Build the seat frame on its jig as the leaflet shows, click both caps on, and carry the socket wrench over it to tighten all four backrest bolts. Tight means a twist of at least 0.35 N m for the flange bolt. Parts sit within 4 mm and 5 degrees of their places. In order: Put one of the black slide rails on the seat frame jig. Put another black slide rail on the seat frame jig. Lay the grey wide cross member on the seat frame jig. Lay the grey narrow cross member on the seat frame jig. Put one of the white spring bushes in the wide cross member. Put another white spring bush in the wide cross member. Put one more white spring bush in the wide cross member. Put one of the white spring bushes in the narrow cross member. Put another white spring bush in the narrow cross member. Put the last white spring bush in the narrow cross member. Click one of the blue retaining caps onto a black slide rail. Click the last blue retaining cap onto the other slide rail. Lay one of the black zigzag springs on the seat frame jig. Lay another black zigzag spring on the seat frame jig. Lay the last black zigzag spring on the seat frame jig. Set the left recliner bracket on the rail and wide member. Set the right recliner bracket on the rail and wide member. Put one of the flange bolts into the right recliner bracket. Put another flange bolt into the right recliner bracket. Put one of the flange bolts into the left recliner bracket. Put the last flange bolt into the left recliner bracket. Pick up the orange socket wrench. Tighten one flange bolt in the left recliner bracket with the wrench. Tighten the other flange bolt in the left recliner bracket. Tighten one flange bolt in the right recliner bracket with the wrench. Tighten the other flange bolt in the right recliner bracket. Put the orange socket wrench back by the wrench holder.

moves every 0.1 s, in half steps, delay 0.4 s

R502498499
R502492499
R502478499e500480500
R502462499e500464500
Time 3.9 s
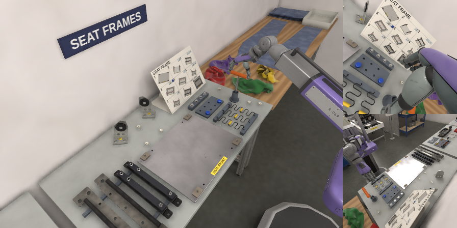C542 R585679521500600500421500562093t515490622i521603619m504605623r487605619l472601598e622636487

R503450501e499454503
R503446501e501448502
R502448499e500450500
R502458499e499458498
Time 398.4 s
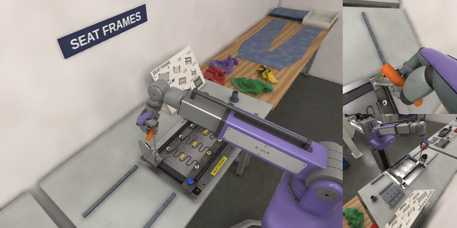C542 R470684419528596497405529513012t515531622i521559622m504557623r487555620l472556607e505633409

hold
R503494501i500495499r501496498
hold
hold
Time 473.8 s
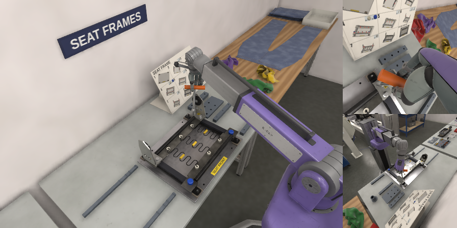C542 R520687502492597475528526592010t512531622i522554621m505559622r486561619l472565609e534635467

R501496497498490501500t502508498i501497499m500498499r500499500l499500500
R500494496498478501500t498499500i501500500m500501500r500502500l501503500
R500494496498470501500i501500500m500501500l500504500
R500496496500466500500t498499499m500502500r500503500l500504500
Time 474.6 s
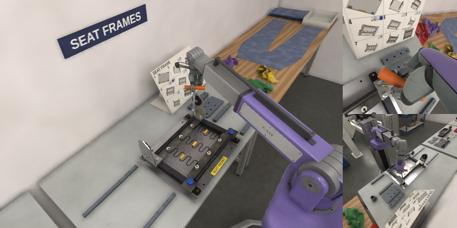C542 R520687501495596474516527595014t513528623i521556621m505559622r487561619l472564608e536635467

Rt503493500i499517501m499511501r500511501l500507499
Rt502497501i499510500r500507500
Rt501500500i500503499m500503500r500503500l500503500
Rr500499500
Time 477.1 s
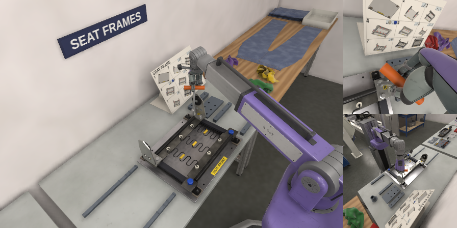C542 R520687501501596473496527596013t516532622i521561622m504560623r487558619l473559608e538635467

hold
hold
hold
hold
R502494499
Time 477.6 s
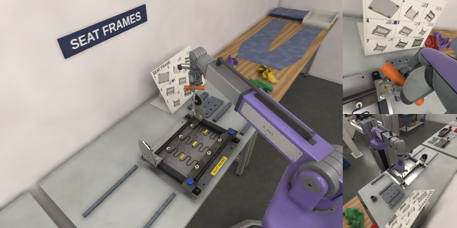C542 R520687501501596473496527596011t516533621i521560622m503559623r488556619l473558608e538635467

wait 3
R500474496
R494450489
R485426476
R476416465500498500500
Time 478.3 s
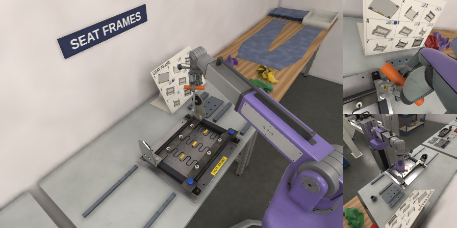C542 R520687501501596473496527596011t516533621i521560622m503559623r488556619l473557608e538635467

R480416456496490502500
R492430456495482503500
R519472469493472504500
R543516483491464505500
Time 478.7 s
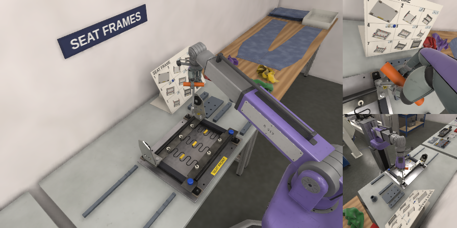C542 R518679499501596473496527596011t516533621i521560622m503559623r488556619l473557608e537628466

R556542494493460504500
R553542501496458502500
R540540503502458499500
R528538505505460497500
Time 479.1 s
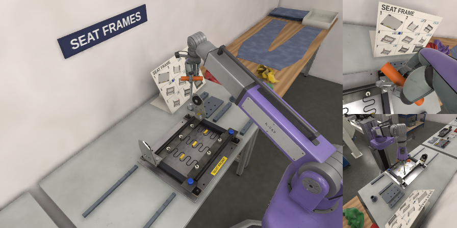C542 R517666491503596471484529594011t516533621i521560622m503559623r488556619l473557608e538617460

R520532507507470496500
R516526509506478499500
R511512508504488500500t499514495m501495498r500497499
R506502503
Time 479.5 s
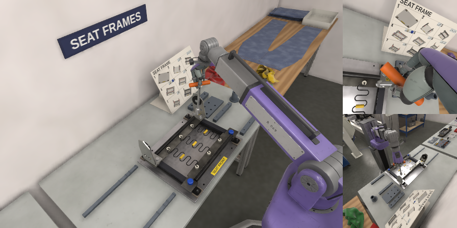C542 R527675490510595470457531585011t516533621i521560622m503559623r488556619l473557608e549625463

hold
hold
hold
R503500501
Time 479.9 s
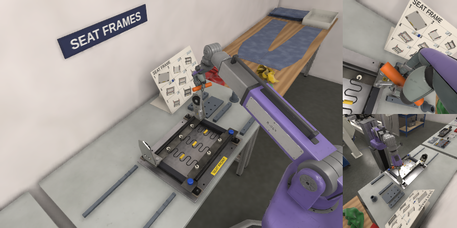C542 R530681492516596476444529577011t516533621i521560622m503559623r488556619l473557608e553630464

R502502504502500499500
R502504504
R502504504502502499500
R503502501
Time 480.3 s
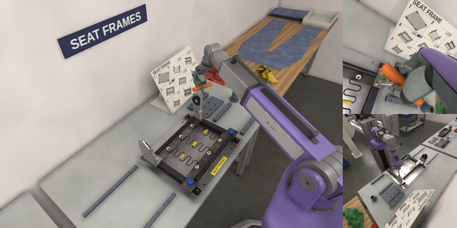C542 R530681493516596477444529577011t515533621i521560622m504559623r487556620l473557608e553630464

hold
hold
hold
R501498502
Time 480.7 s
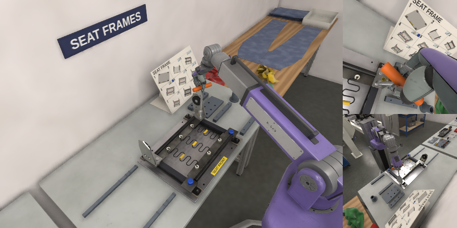C542 R530682493517596477444528578011t515533621i521560622m504559623r487556620l473557608e553632464

R502500504
R502502504
R503504501
R502506499
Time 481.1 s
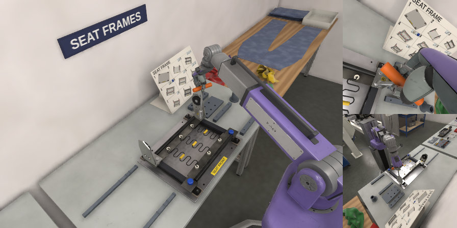C542 R530683493517596477444528578011t515533621i521560622m504559623r487556620l473557608e553632464

R502506499
R502506499
R502508499
R502506499
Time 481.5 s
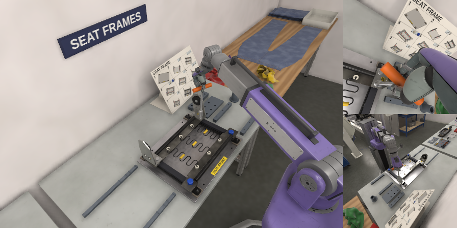C542 R530684494517596477444528578011t515533621i521560622m504559623r487556620l473557608e553633464

R502496499
R502494499m500496499r500497499
hold
hold
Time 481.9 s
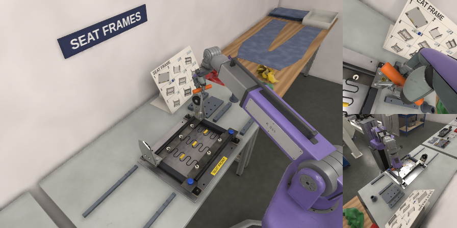C542 R530686494517596477444528578011t515533621i521559622m504559623r487556620l473557608e553634464

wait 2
R502498499t500512496i500494498
Rt500506498i500497499m500498499r500498499
Rt500499500i500501500m500501500r500501500
Rl500501500
Rt500499500m500501500r500501500
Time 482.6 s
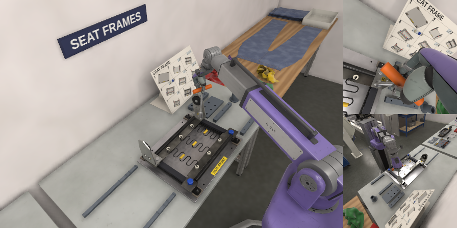C542 R530686494517596477444528578011t515533621i521559622m504559623r487556620l473557608e553634464

Ri500501501m500501500r500501500l500502500
Rt500498500i500502501m500502500r500502500l500503500
Rt500495500i500506501m500507500r500507500l500507500
Rt500491500i500509500m500510500r501509500l500510500
Ri500509500m500510500r500514500l499513500
Rt500496500r500510500l500508500
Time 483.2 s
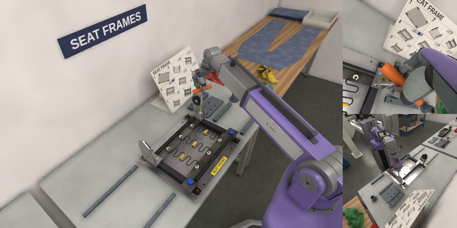C542 R530686494517596477444528578015t515531622i521561622m504560623r487558620l473558608e553634464

Rl500505500
Rl500503500
Ri500501500
hold
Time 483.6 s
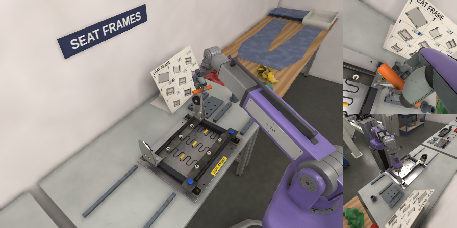C542 R530686494517596477444528578031t515523622i521569624m504569623r487567620l473568608e553634464

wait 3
R502500499
hold
hold
R494494494493510495500
R490490490483524489500
R485488490477530487500
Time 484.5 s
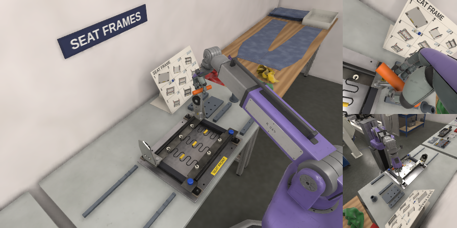C542 R530686494517596477444528578035t515522622i521572623m504572623r487573620l473575608e553634464

R489488492475536488500
R494490501484560495500
R500494512493590499500
R505498518498606501500
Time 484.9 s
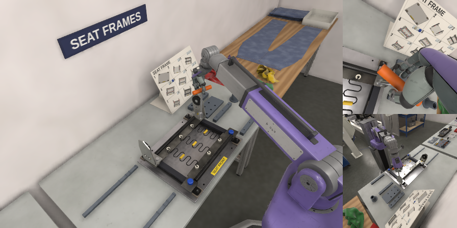C542 R530685493518595473449532580035t515522622i521572623m504572623r487573620l473575608e549633466

R510498518500610500500
R513498516500610500500
R514498513499608498500
R516500509499608498500
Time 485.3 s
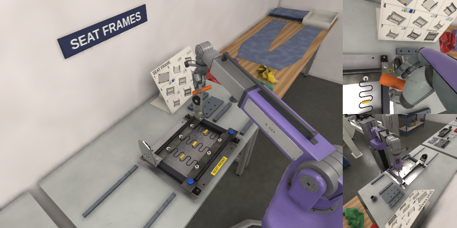C542 R527683493505589454489546588035t515522622i521572623m504572623r487573620l473575608e544631470

R517498507502610499500
R520498503502608499500
R521498500500608500500t500501500
R521500497500610500500
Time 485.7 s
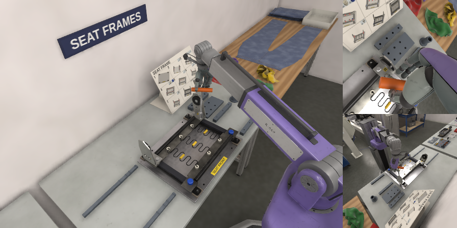C542 R528683496472588463553547571035t515522622i521572623m504572623r487573620l473575608e543631472

R519498494499610498500
R517498489497608499500
R514496488498600501500
R510480492500554500500
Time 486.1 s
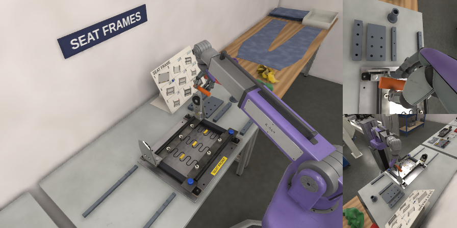C542 R530683498455589489586546523035t515522622i521572623m504572623r487573620l473575608e543631473

R502462499500500500500
R494454506500450500500
R491456509500420500500
R487470509500398500500
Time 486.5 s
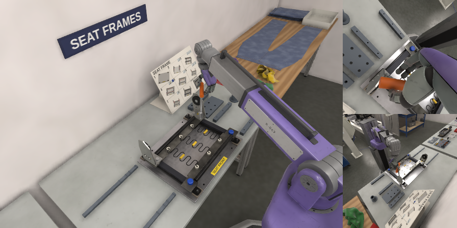C542 R534683498460589523577546456035t515522622i521572623m504572623r487573620l473575608e544631474

R483484507500384500500
R479496503500378500500
R478498498502376499500
R480498493503376501500
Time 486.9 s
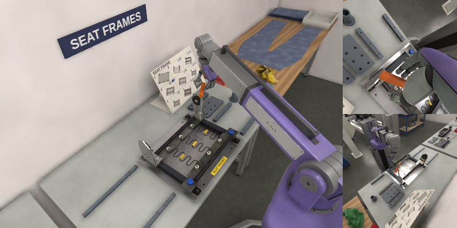C542 R534675498457589517583546468034t515523622i521572623m504572623r487573620l473575608e543624475

R484498488501378502500
R487500484500378500500
R489500481500378500500
R493498479501376502500
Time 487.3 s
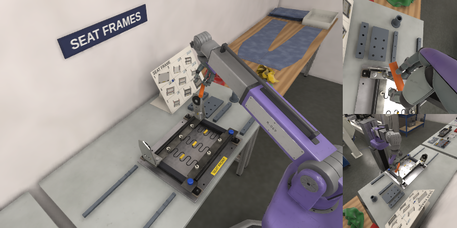C542 R530674498457589483583546531034t515523622i521572623m504572623r487573620l473575608e542622473

R497498479499376503500
R502498478501380502500
R506500478500382500500
R510504481500392500500
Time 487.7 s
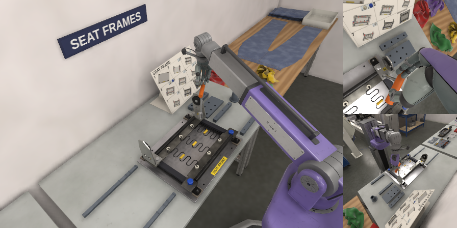C542 R527674495486589456530546584034t515523622i521572623m504572623r487573620l473575608e543622471

R512514484498404501500
R510540490498432501500
R506560494498460501500
R504546498500484500500
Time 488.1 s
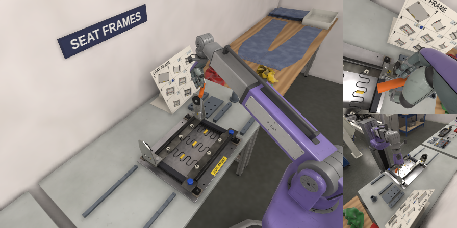C542 R528674490528589463448546572034t515523622i521572623m504572623r487573620l473575608e545623470

R502518499
R501500497501500502500
hold
hold
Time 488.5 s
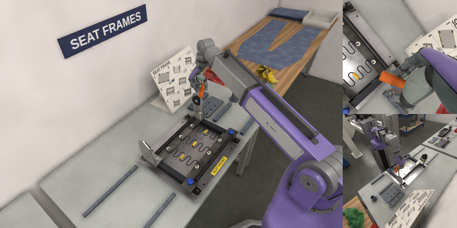C542 R530679489542589480420546539034t515523622i521572623m504572623r487573620l473575608e546629471

hold
R497498506499548498500
R493498513499596498500
R493498520500620500500
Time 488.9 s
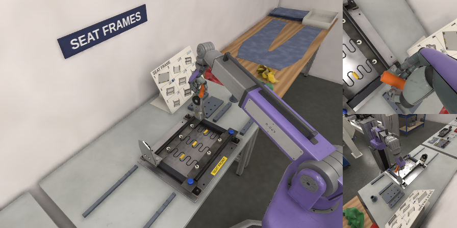C542 R530684489542589482418546535034t515523622i521572623m504572623r487573620l473575608e546631470

R495498521500624500500
R500498521500622500500
R503498519500622500500
R510498518502622499500
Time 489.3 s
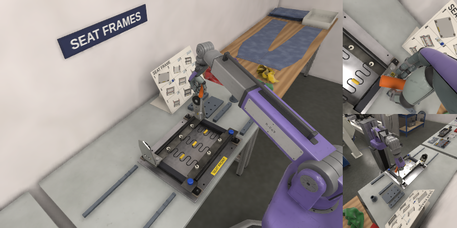C542 R529684490535588469434547558035t515523622i521572623m504572623r487573620l473575608e545631471

R514498517502622499500
R517498514502622499500
R517498511500622500500
R520498507500622500500
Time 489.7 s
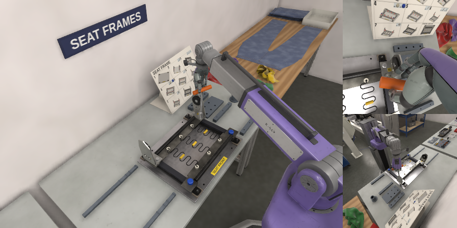C542 R527683493499588453502547588035t515523622i521572623m504572623r487573620l473575608e544631471

R523498504500624500500
R524500498499624498500l499499500
R521500493499620498500
R519498489499622498500
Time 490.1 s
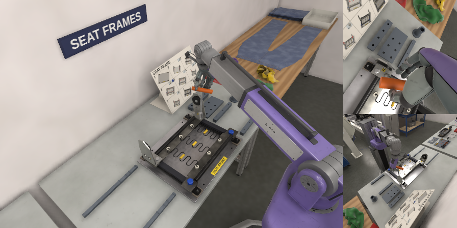C542 R529683497467588467562547564035t515523622i521572623m504572623r487573620l473575608e543631472

R516494487500612500500
R510480492
R504464498500504500500
R496454505498452501500
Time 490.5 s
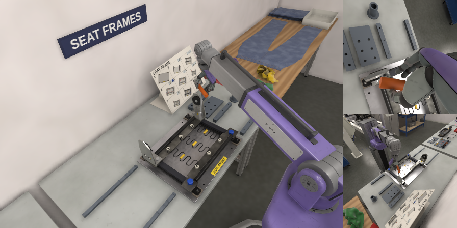C542 R532684498453588504588547494035t515523622i521572623m504572623r487573620l472575608e544631474

R490456508498420501500l501500500
R485470510500396500500
R481486508502384499500
R479494503502376499500
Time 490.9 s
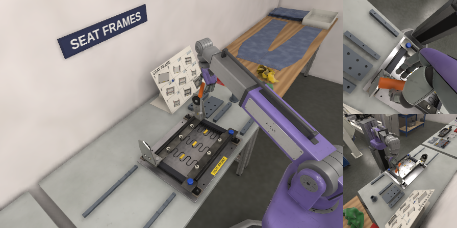C542 R535680498463588528571547447034t515523622i521572623m504572623r487573620l472574608e544628474

R480498497500376500500
R482498492501376502500
R483500489501378502500
R485498485501378502500
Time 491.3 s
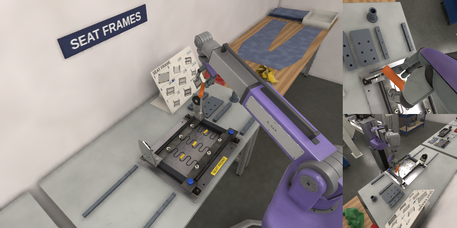C542 R532674499454589503588547493034t515523622i521572623m504572623r487573620l473574608e543623474

R488500482500376500500
R493498479501376502500
R496498477501376502500
R504498477501380502500
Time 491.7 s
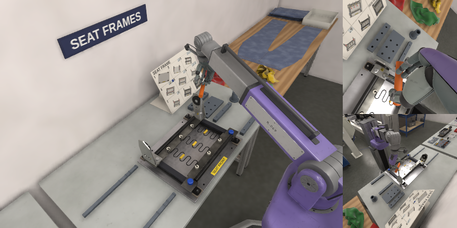C542 R528674497468588466562547563034t515523622i521572623m504572623r487573620l473574608e543622472

R506500478500384500500
R511504483500392500500
R510514485498404501500
R510540490498432501500
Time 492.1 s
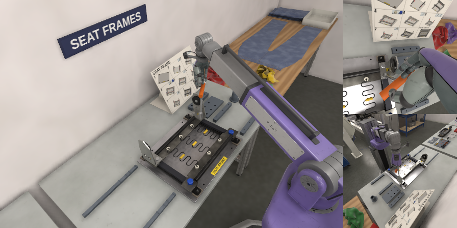C542 R527674493505588454491547588034t515523622i521572623m504572623r487573620l473574608e544622471

R506560494498460501500
R505546497500484500500
R502518499
R502500499501500502500
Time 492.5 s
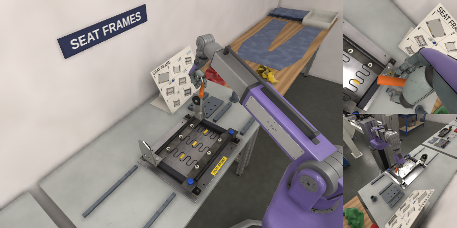C542 R530675489539588474427547550034t515523622i521572623m504572623r487573620l473574608e545624471

hold
hold
R496498505500548500500
R491498512500596500500
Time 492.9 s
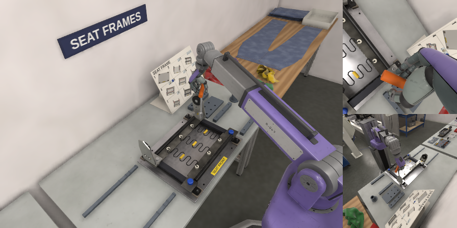C542 R531684489543588481419547535034t515523622i521572623m504572623r487573620l473574608e546631471

R491498516500622500500
R494500519500622500500
R500500521502622499500l499500500
R504498520502622499500
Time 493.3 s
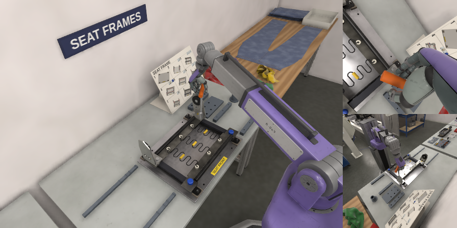C542 R530684489540589477423546543034t515523622i521572623m504572623r487573620l473574608e546631471

R510498518502622499500
R513498516500622500500l500499500
R517498514500624500500l500498500
R518498513502624499500
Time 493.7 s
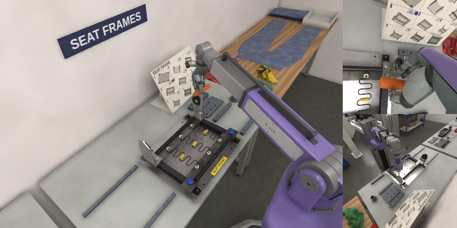C542 R528684492514588455473547584035t515523622i521572623m504572623r487573620l473575608e544631471

R520498507502622499500l500497500
R522498502500622500500
R524498498500622500500
R522498495499622498500
